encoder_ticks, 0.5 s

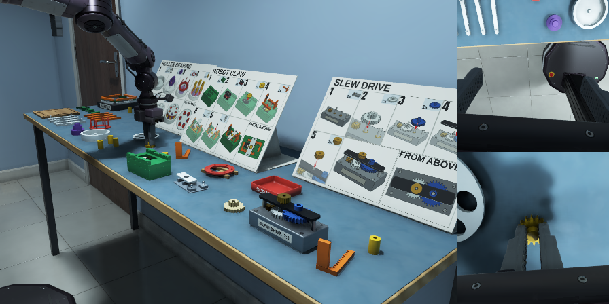R joints 79 -4 -121 46 -60 11 -49, 554 -13 20, 0 0 -100, 26 -97 0, 13. L joints 9 129 3 125 -76 38 127, 348 376 383, 0 0 -100, 0 -100 0, 110. Torso joints 805. Base. Camera 115 -1288 375, 49 82 -29, 86 -51 0
2945,1998,676,2566,1360,2178,1492,13,2151,3513,2080,3467,1186,2483,3498,110,805,0,0,2048

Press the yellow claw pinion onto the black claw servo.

3039,2073,708,2723,1317,2172,1542,0,2153,3511,2078,3470,1186,2480,3500,110,807,0,0,2048
